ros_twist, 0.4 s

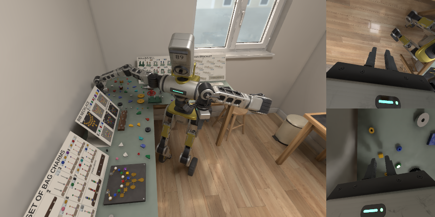R 132 -747 45, 0 0 -100, -85 52 0, 25. L 340 214 316, 0 -1 -100, -87 -49 1, 24. Base. Camera 918 304 877, -69 -36 -63, -45 89 -1

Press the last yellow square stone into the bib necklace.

right_twist: {linear: {x: 0.001, y: 0.007, z: -0.062}, angular: {x: -0.02, y: 0.00, z: -0.04}}
right_gripper: {position: 0.025}
left_twist: {linear: {x: 0.000, y: 0.000, z: 0.000}, angular: {x: 0.00, y: 0.00, z: 0.00}}
left_gripper: {position: 0.024}
cmd_vel: {linear: {x: 0.000, y: 0.000}, angular: {z: 0.000}}
